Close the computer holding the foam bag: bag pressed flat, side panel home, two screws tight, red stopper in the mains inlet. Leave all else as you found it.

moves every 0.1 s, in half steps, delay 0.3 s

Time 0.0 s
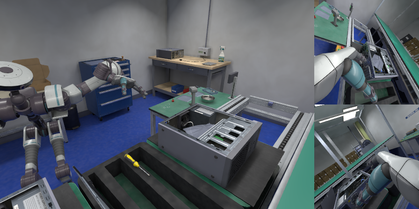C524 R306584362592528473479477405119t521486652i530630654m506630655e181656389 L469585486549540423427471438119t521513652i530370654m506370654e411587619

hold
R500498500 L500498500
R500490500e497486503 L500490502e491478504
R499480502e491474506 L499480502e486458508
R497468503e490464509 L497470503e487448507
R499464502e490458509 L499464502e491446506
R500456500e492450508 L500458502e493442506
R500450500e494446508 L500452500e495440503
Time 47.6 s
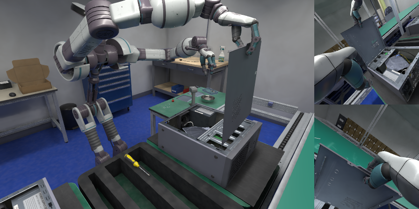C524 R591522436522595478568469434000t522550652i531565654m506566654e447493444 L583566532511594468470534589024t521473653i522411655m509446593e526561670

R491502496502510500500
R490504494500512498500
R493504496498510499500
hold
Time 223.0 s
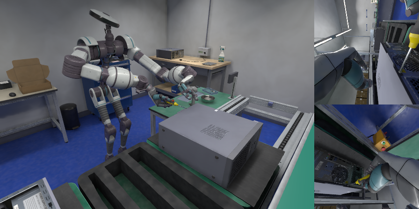C524 R521619530585494447529588536007t522538653i525575655m509556578e374557510 L554594491540547422575532558024t521473653i522411655m509446593e515603649

R499506496542498454500e442622523
R501502496538498457500e448624532
R501500498538498457500e455626543
R501504498537498458500e463626549
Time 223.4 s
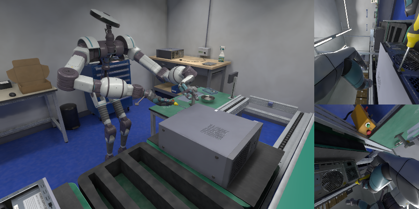C524 R522619530580483443555556562007t522538653i525575655m509556579e362578512 L554594492540547422575532558024t521473653i522411655m509446593e515603649

R501502498537500458500e473622556
R501504498537500459500e483616562
R501502498538500457500
R501502498542502454500
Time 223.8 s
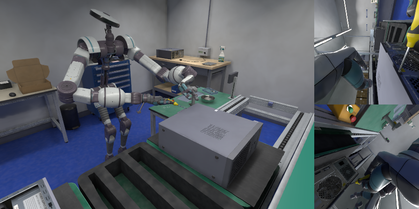C524 R522619530575478438566518573008t522538653i525575655m509556579e355601521 L554594492540547422575532558024t521473653i522411655m509446593e515603649

R504502499549502448500
R504498501555500440500
R504498501563502432500
R504498501572502426500
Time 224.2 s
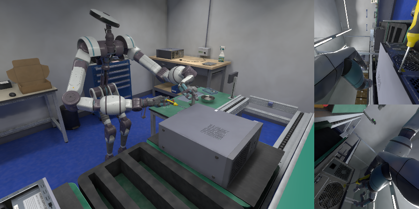C524 R521619530567477430565473571008t522538653i525575655m509556579e355619533 L554594492540547421575532558024t521473653i522411655m509446593e515603649

R504498501577502420500
R504496501578504418500
R504496501578504420500e591566603
R504496499578504420500
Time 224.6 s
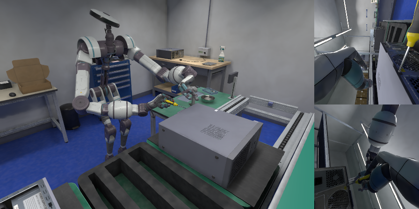C524 R521619530557484419536416542008t522538653i525575655m509556579e367634547 L554594492540547422575532558024t521473653i522411655m509446593e515603649

R501494498580504419500e589538595
R501494498580504419500
R501494496581504421500e579524597
R499498496581504421500
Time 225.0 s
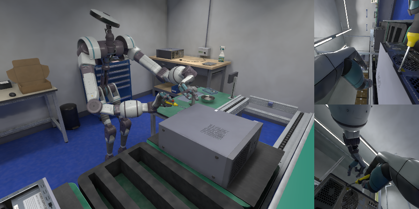C524 R521619530552502415481403486008t522538653i525575655m509556579e384645567 L554594492540547422575532558024t521473653i522411655m509446593e515603649

R499498496581504421500
R499500494581504421500e558506580
R499500494581504421500e544494536
R498498492581504421500e532486502
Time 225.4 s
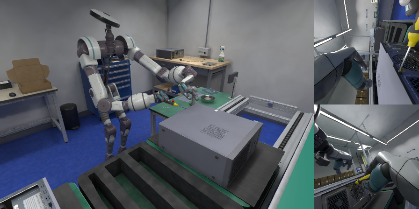C524 R521619530558519421436450441008t522538653i525575655m509556578e397650587 L554594492540547421575532558024t521473653i522411655m509446593e515603649

R498500492581502421500e517488487
R498498492581500421500e505492486
R499502494581500423500e497500495
R501502496580500426500e497510528
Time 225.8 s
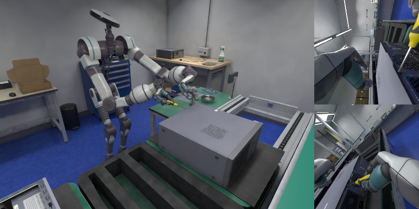C524 R521619530571524434429529435008t522538653i525575655m509556579e403649591 L554594492540547421575532558024t521473653i522411655m509446593e515603649

R501502496557500448500
R501498498525500477500
hold
hold
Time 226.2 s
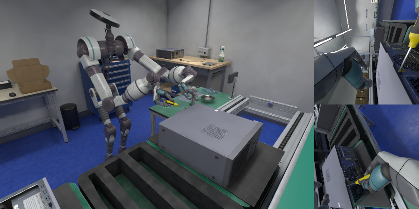C524 R521619530581517445459585466008t522538653i525575655m509556578e402651595 L554594492540547421575532558024t521473653i522411655m509446593e515603649

Rt505522493
hold
R501500498
hold
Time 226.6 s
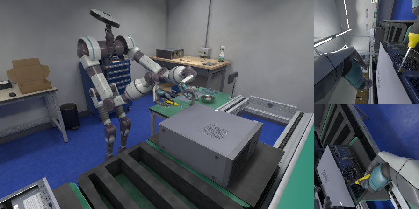C524 R521619530582517445461586468008t522538653i525575655m509556578e402651596 L554594492540547422575532558024t521473653i522411655m509446593e515603649

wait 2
R500500500
hold
R498500500
R495500503
R493500506499500502500
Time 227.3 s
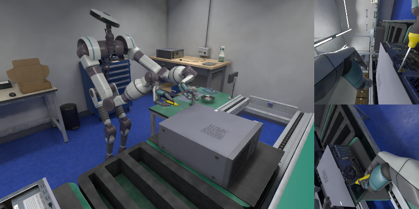C524 R521619530582517445461586468008t523538653i525575655m509556579e402651596 L554594492540547422575532558024t521473653i522411655m509446593e515603649

R494498510475500525500e493492465
R496496509446500553500e492480428
R500496506424500573500e496468412
R503498505418500581500
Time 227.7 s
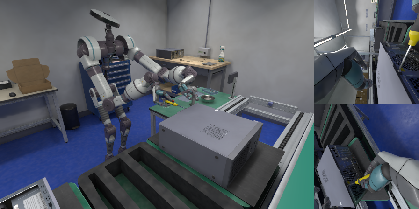C524 R520619531581518445459585466008t523538653i525575655m509556579e401651594 L554594492540547422575532558024t521473653i522411655m509446593e515603649

R505498505414500584500e500458413
R505500505415500586500
R505502503414500584500e490452414
R505502503416500584500
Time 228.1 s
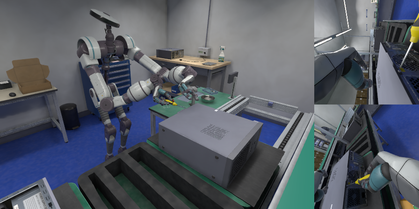C524 R520619532570526433428525435008t523538653i525575655m509556579e400643576 L554594492540547422575532558024t521473653i522411655m509446593e515603649

R504504499416498584500e464480447
R502508501414498584500
R501508504414498584500
R500504500414498584500
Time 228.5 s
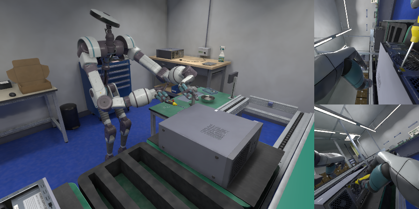C524 R520618532555518418439442446008t523538653i525575655m509556579e397636561 L554594492540547422575532558024t521473653i522411655m509446593e515603649

R500508500414496584500e432434404
R498510499415496586500e428420399
R497506497417496586500e425408400
R497506495417496586500
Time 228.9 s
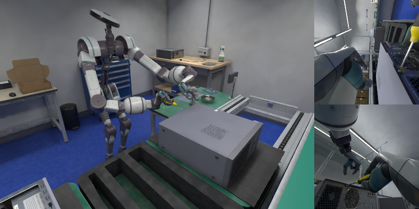C524 R520619532549498413492400498008t523538653i525575655m509556579e385627545 L554594492540547421575532558024t521473653i522411655m509446593e515603649

R496504493417496586500e426392412
R494504493417498586500e432382420
R495502495423496580500e442388434
R495498495434496571500
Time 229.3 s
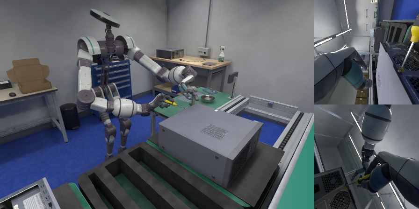C524 R520620532557479421548430553008t523538653i525575655m509556579e370607526 L554594492540547421575532558024t521473653i522411655m509446593e515603649

R495500497442498564500e473404459
R498496499447498559500
R500494500453498551500e515388469
R500498500457498548500e526390475
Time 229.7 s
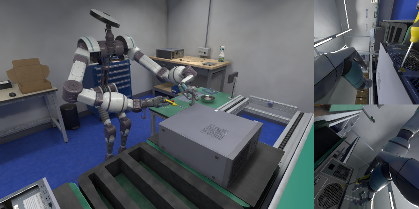C524 R520620532570474434568499573008t523538653i525575655m509556579e362587515 L554594492540547422575532558024t521473653i522411655m509446593e515603649

R499494496457500548500e532392481
R499496496455500549500e543392489
R500492498453500549500e555384496
R502494500453502551500e567386505
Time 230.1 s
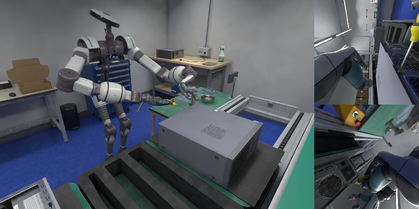C524 R520620532579479443559548565008t523538653i525575655m509556579e366566510 L554594492540547422575532558024t521473653i522411655m509446593e515603649

R502494500450504554500e578390513
R504494499443504560500e588402523
R502496500438504565500e599412532
R504492499433504569500e608426542
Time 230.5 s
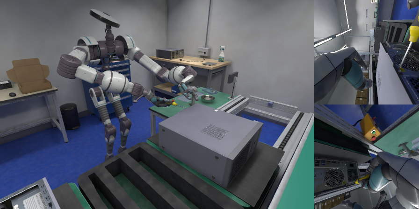C524 R519620532585489449535584541008t523538653i525575655m509556579e377544511 L554594492540547421575532558024t521473653i522411655m509446593e515603649

R502494501430504572500e606470543
R505494503446506555500e578506529
R504500501474506527500
hold
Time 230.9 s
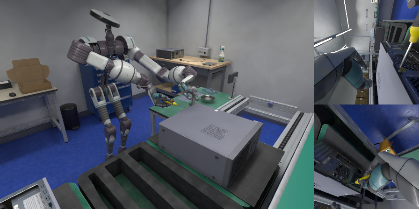C524 R519619531587506450491599496008t523538653i525575655m509556579e397530518 L554594492540547422575532558024t521473653i522411655m509446593e515602649

hold
hold
hold
hold
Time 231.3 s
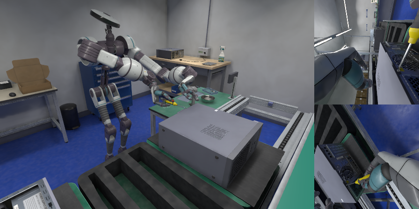C524 R520619531584513447472594479008t523538653i525575655m509556579e402532520 L555594491540547421575532558024t521473653i522411655m509446593e515603649

hold
hold
R500500500
Rt502522493
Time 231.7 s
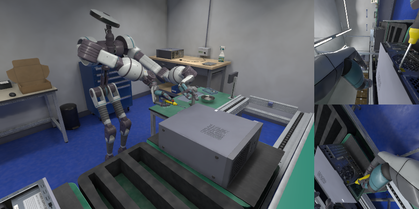C524 R520619531584513447472594479008t523538653i525575655m509556579e402532520 L554594492540547422575532558024t521473653i522411655m509446593e515603649

hold
hold
R501502498
R501504496500498502500
R503504495
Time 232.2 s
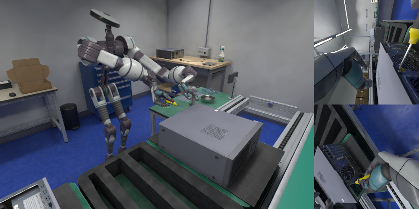C524 R520619531584513447472594479008t523538653i525575655m509556579e402532520 L554594492540547422575532558024t521473653i522411655m509446593e515603649

R503500495502498500500
R503500497
R503500495
R505500497
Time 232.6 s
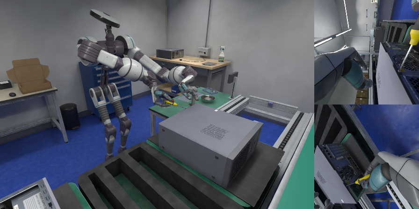C524 R520620530584514448472594479008t523538653i525575655m509556579e402532519 L554594492540547422575532558024t521473653i522411655m509446593e515603649

R505500497
R503500497
hold
hold
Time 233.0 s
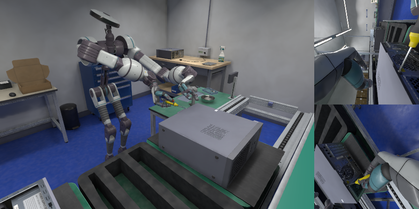C524 R521620530584514448472594479007t522538653i525575655m509556579e402533519 L554594492540547422575532558024t521473653i522411655m509446593e515603649

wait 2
R503500497531500469500
R503502497562500436500
R498504490574500425500
R499500490570498426500e370616469
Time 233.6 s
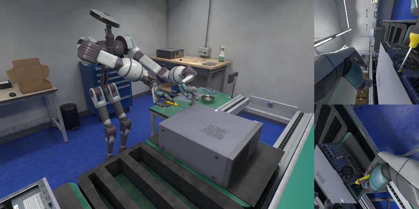C524 R522620530585511449480597487008t522538653i525575655m509556579e398535517 L555594492540547421575532558024t521473653i522411655m509446593e515603649

R500500494564496434500e397594485
R503500497555496442500e418586496
R506502499549496448500e431600505
R503500497545498451500e438614514
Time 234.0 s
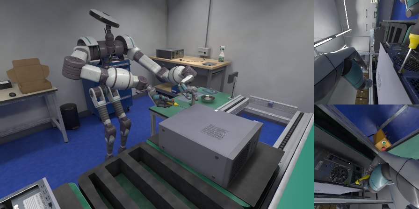C524 R521619530585493448530588536008t522538653i525575655m509556578e373558510 L554593491540547421575532558024t521473653i522411655m509446593e515602648

R500502494542498454500e444620525
R501502496538498457500e451624533
R501500498537498458500e456628544
R503504497537498458500e465630555
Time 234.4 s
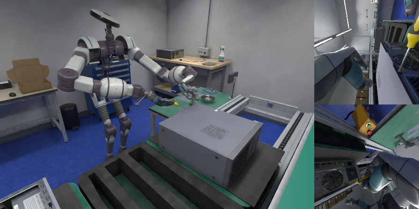C524 R522619530581483443555556562008t522538653i525575655m509556578e361579513 L554594492540547422575532558024t521473653i522411655m509446593e515603649

R503502497537500458500e474626560
R501502496537500459500e482620567
R503502497537500459500
R503500497540502455500
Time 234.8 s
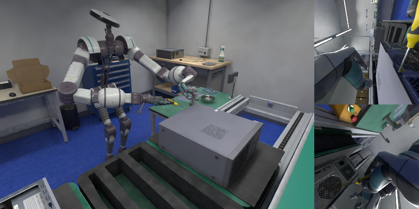C524 R522619530575477438566519573008t522538653i525575655m509556579e354603522 L554593492540547421575532558024t521473653i522411655m509446593e515602649

R503500497547502449500
R504498499553502443500t505522493
R506496500562502435500
R506498500570502426500
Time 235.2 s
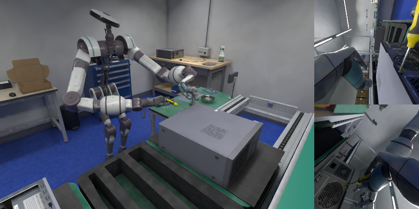C524 R522619530567476430566476571008t522538653i525575655m509556578e355621534 L554594492540547422575532558024t521473653i522411655m509446593e515603649

R504496499575502421500
R504494499578502418500
R504496499578504420500
R503496497580504419500e592554607
